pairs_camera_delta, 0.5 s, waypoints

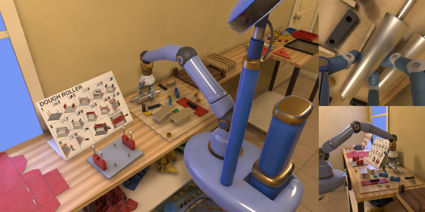R -70 -66 1562, 0 81 59, -65 -45 62, 30, tips 0 -29 146, 15 13 144, -16 13 143. Base. Camera 909, -1 -82 -58

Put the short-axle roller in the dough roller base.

position x=-1 y=-6 z=-7 rotation rx=-0.1 ry=+0.1 rz=-0.1 grip=-19 thumb thumb_x=+0 thumb_y=+17 thumb_z=-6 index index_x=-10 index_y=-10 index_z=-6 middle middle_x=+11 middle_y=-10 middle_z=-6 | base forward=+0 left=+0 turn_left=+0.0
